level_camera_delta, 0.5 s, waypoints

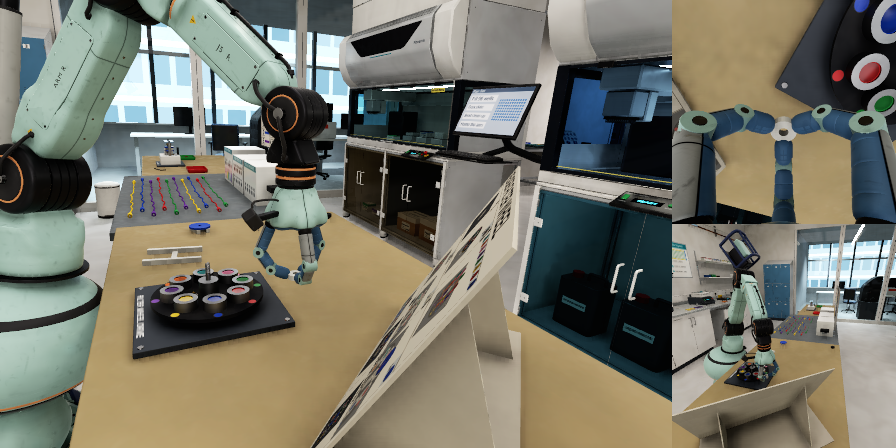R -54 254 576, 1 100 0, -43 1 90, 19, tips 0 -18 132, 15 8 132, -15 8 132. Base. Camera 328, 1 27 96, 100 -4 0

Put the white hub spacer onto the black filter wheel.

R371471526500481501485t500504498i493496496m506498497 B500500500
